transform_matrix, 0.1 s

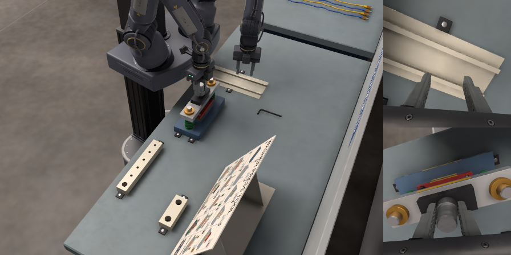R 308 -156 148, 0 0 -100, 2 100 0, 31. L 339 122 72, -1 0 -100, 89 46 -1, 48. Base. Camera 975 -1068 1165, -42 53 -74, 79 61 0
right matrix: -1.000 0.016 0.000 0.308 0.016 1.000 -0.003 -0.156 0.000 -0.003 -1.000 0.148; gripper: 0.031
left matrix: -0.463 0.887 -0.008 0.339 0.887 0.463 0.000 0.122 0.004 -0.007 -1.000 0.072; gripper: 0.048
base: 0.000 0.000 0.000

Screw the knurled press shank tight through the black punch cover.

right matrix: -0.878 0.478 -0.002 0.308 0.478 0.878 -0.002 -0.156 0.000 -0.003 -1.000 0.147; gripper: 0.001
